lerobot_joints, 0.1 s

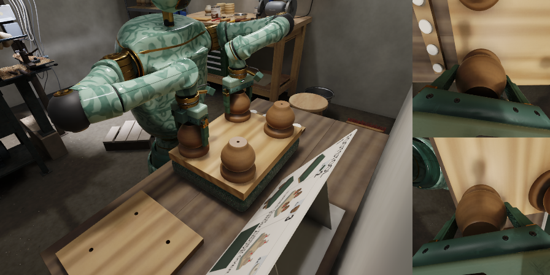R joints 110 54 -91 135 -120 110 -47, 381 -200 126, 0 0 -100, 100 4 0, 96. L joints 113 24 -95 123 -115 103 52, 383 56 125, 1 1 -100, -24 -97 -1, 96. Torso joints 230. Base. Camera 847 -623 568, -56 59 -58, 75 65 -7
{"right_j1.pos": 109.8, "right_j2.pos": 54.3, "right_j3.pos": -91.1, "right_j4.pos": 135.0, "right_j5.pos": -119.7, "right_j6.pos": 109.9, "right_j7.pos": -46.8, "right_grip.pos": 87, "left_j1.pos": 113.5, "left_j2.pos": 24.3, "left_j3.pos": -94.8, "left_j4.pos": 123.3, "left_j5.pos": -114.6, "left_j6.pos": 102.5, "left_j7.pos": 52.2, "left_grip.pos": 87, "t1.pos": 230.3, "forward.pos": 0.0, "left.pos": 0.0, "turn_left.pos": 0.0}

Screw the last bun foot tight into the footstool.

{"right_j1.pos": 106.6, "right_j2.pos": 53.8, "right_j3.pos": -87.6, "right_j4.pos": 134.8, "right_j5.pos": -121.8, "right_j6.pos": 112.9, "right_j7.pos": -20.7, "right_grip.pos": 79, "left_j1.pos": 115.3, "left_j2.pos": 25.8, "left_j3.pos": -96.5, "left_j4.pos": 124.5, "left_j5.pos": -111.3, "left_j6.pos": 98.4, "left_j7.pos": 25.3, "left_grip.pos": 78, "t1.pos": 230.4, "forward.pos": 0.0, "left.pos": 0.2, "turn_left.pos": 0.0}
